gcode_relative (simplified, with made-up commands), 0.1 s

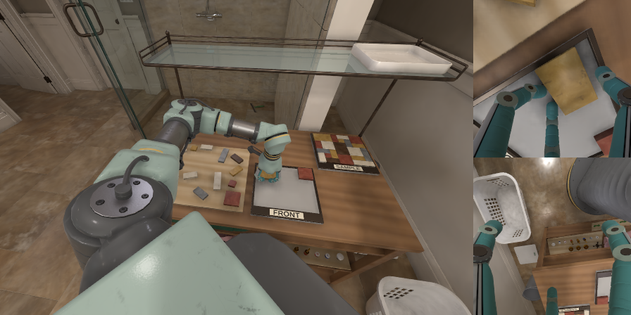R 366 -264 235, 0 0 -100, 0 100 0, 142, tips 0 -82 147, 71 41 147, -71 41 147. L 483 311 31, 8 7 -99, 77 63 11, 56, tips 0 73 147, 15 -9 147, -16 -9 147. Base. Head 47 46. Camera 80 59 621, 47 51 -72, 73 -68 0

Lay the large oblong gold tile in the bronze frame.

T2 G91 G1 X4.3 Y3.2 Z0.0 A0.0 B0.0 C0.0 S55.8
